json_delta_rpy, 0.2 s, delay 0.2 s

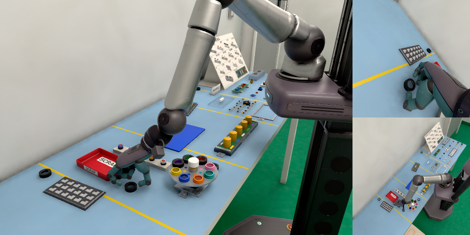R 535 331 7, 3 0 -100, 99 17 3, 29, tips 16 17 107, 16 77 107, 6 44 74, -10 40 66, -22 39 60. Base. Camera 278 955 517, 18 -90 -41, -98 -19 0

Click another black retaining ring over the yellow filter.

{"arm": {"grip": 0.25, "thumb": {"thumb_x": 1.0, "thumb_y": 4.7, "thumb_z": 0.9}, "index": {"index_x": 0.3, "index_y": -5.1, "index_z": -0.7}}}
